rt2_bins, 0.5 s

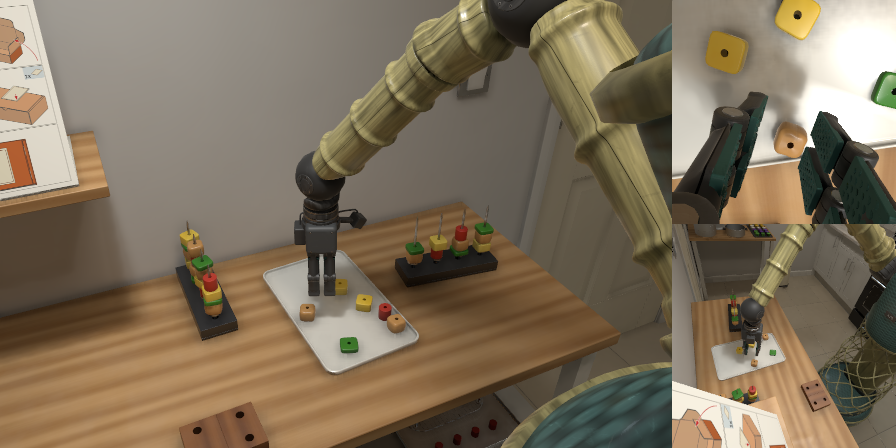R 815 -172 89, 0 -1 -100, -88 48 0, 37. Base. Camera 30 260 814, 72 -42 -55, -50 -86 1

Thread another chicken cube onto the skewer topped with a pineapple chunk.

0 129 152 113 128 128 124 171 128 128 128
